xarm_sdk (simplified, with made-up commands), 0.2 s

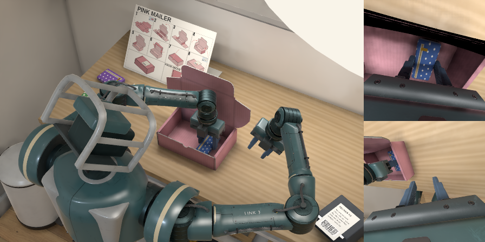R 476 -248 910, -1 40 -91, 0 -91 -40, 40. L 517 -41 783, 0 0 -100, 0 -100 0, 47. Base. Camera -612 -713 2340, 56 38 -74, 52 -85 -5
right.set_servo_cartesian([475.6, -247.8, 910.5, -156.2, 0.5, 0.4])
right.set_gripper_position(311)
left.set_servo_cartesian([516.6, -40.6, 783.1, 179.9, -0.2, -0.3])
left.set_gripper_position(361)
base.move(0.0, 0.0, 0.0)

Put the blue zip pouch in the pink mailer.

right.set_servo_cartesian([475.4, -248.0, 910.2, -156.2, 0.5, 0.4])
left.set_gripper_position(548)
base.move(-0.2, -0.2, 0.0)
